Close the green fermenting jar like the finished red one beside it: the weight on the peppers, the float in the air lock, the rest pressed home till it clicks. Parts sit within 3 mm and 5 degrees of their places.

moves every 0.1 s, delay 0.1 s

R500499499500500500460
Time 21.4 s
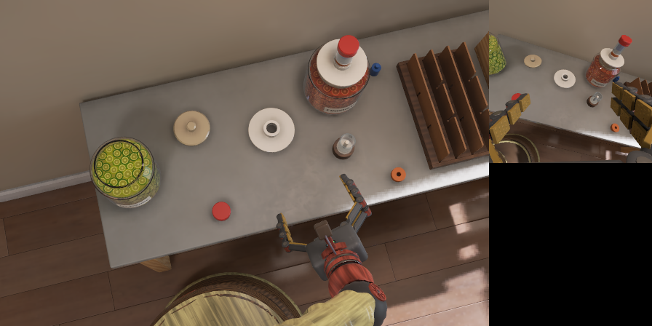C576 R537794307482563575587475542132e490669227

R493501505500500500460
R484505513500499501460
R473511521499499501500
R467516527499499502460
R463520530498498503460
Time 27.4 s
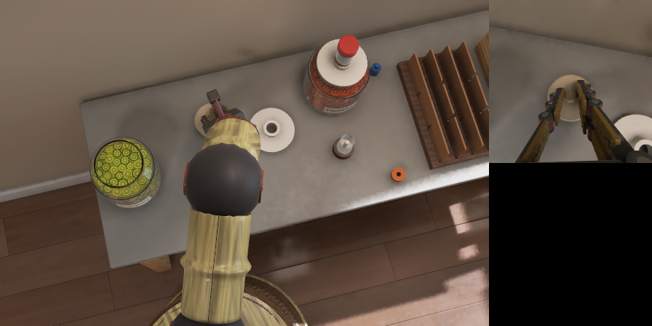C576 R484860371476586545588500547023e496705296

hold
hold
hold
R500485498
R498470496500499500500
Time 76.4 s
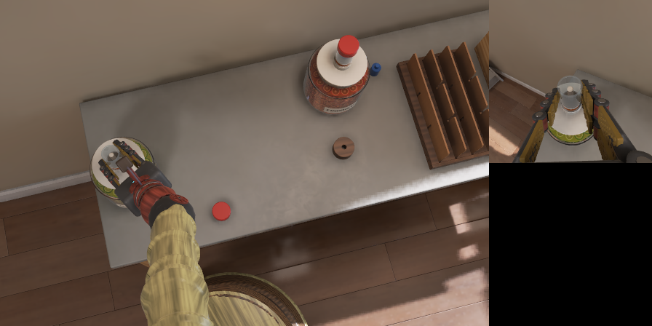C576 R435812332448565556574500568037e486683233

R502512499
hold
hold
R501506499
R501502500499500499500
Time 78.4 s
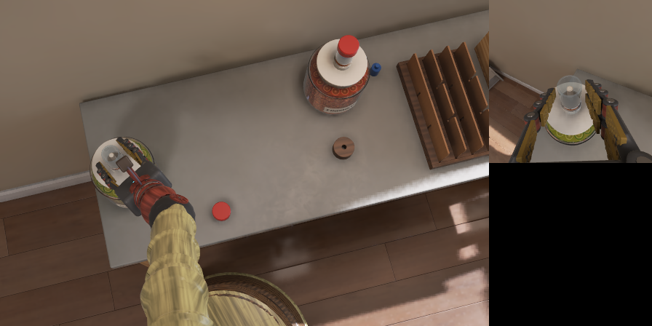C576 R435812332449565556574501568054e486683233

R512485487e507494476
R517479484e507493470
R522479485500500500481
R534480493500499499500
R545484500499497499500
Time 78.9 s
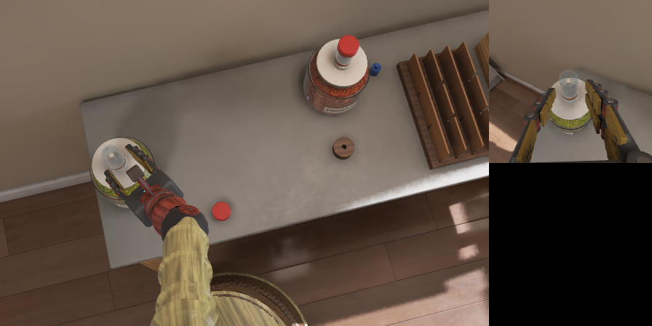C576 R443804326449565556574500567054e489680222

R553488508499497500500
R556492511499497500500
R557494514500497500500
R557494516500497500500
R556495518500496499500
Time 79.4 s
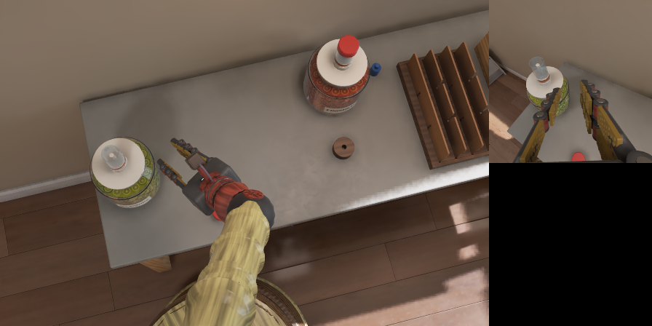C576 R470799331445565553570501572035e489674228

R556495519500496499500
R555495520500496499500
R554495521500496500500
R553494522500496500500
R553494523500496499500
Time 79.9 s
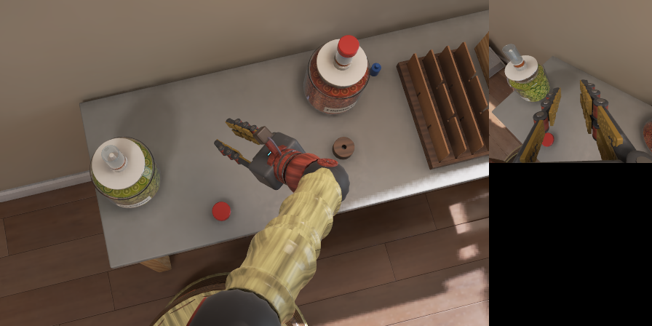C576 R499797341441565548564501577035e500675245

R552494524500496499500
R551494525500495499500
R550493525500495498500
R550493526499495497500
R549493526498496496500
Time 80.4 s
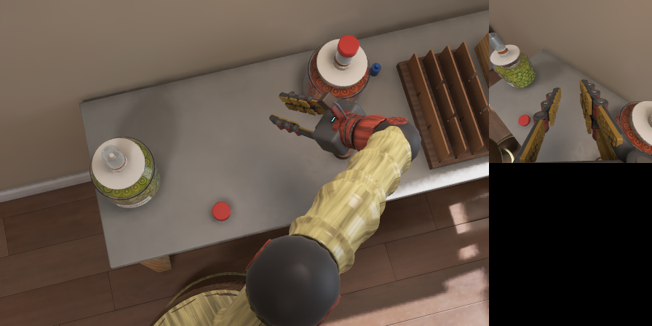C576 R526794354438566542556500583035e516681261

R549494527497496494500
R548494528496496492500
R548495530495496490500
R547496531495496489500
R546497532495495489500
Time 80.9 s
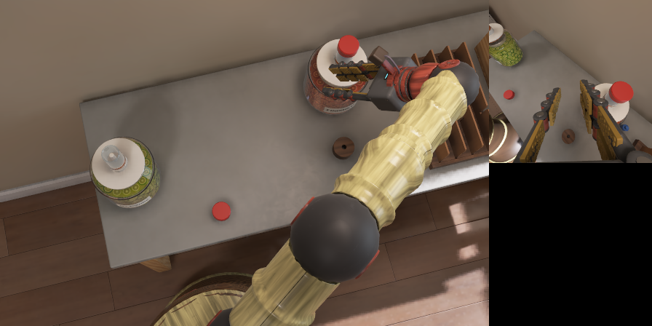C576 R553792369443576531549501587035e530689275

R545500533495495488500
R544504534495496487500
R541510535495496487500
R538516535496496487500
R533526534496496487500
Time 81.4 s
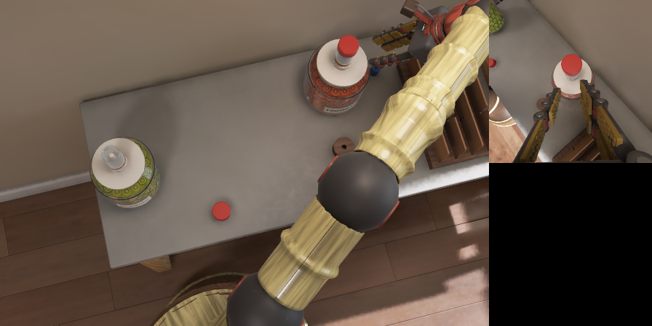C576 R576795387458589517541501591035e541705292

R527535531496497487500
R518544525497497488500
R511549519498496489500
R505553513498496490500
R502554510499497491500
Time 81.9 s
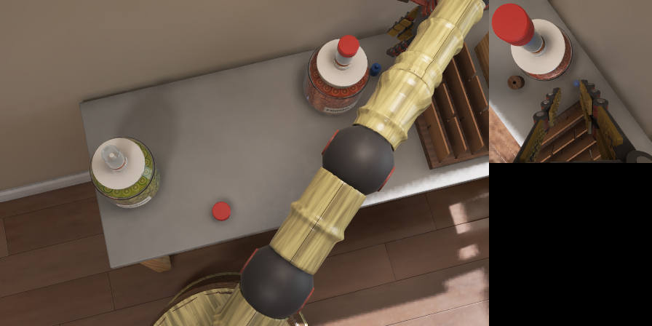C576 R588817401476597508534501594035e546729309

R499552506500497493500
R497547504500498495500
R496540501500498497500
R497531500
R497517499
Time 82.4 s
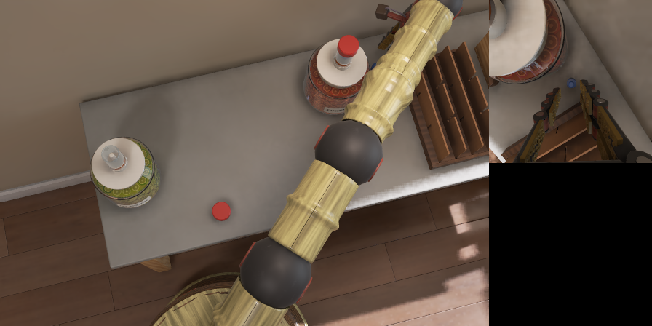C576 R588842404484599504530501595035e545742315

R498505499
hold
hold
hold
hold
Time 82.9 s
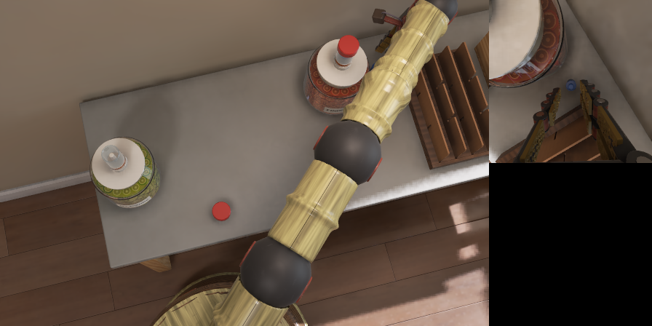C576 R587846404484599505530500595035e545744315

hold
R498498498
R498498497
R498498497
hold
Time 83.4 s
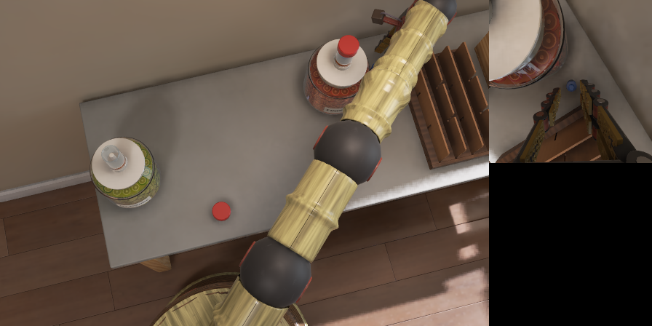C576 R587846404484599505530500595035e545743315

hold
R497505500
R496513502
R495518502
R496516501500500500486
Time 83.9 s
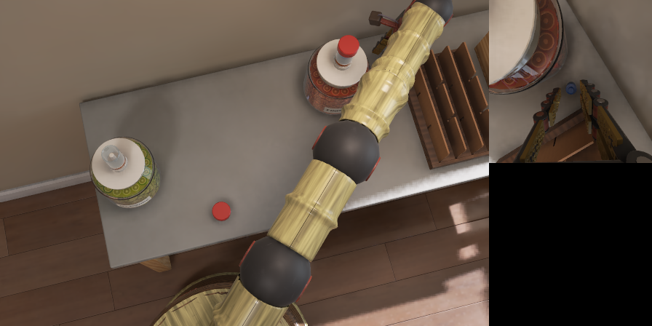C576 R586850405484599505530500595035e544745316

R497511499
R499507498
hold
hold
hold
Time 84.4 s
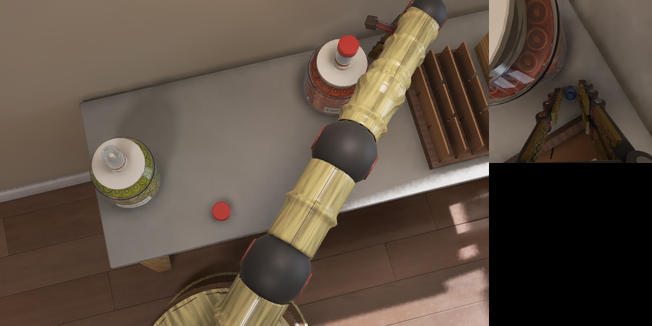C576 R585855405484599505530500595026e544749317

R499498498500500500478
hold
hold
hold
hold
